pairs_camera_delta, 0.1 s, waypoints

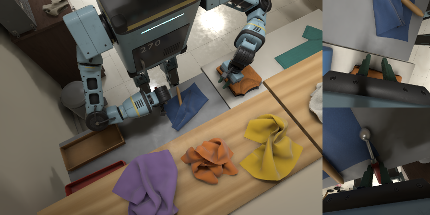R -7 -48 1132, -5 5 100, -95 31 -7, 18. L 323 -125 1042, -16 47 87, -48 -80 35, 30. Base. Camera 1045, -6 -37 -93

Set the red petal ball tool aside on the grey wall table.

R: position x=-2 y=+10 z=-36 rotation rx=+0.1 ry=-0.1 rz=-0.3 grip=-5 | L: position x=+0 y=+0 z=+0 | base forward=+0 left=+0 turn_left=+0.0
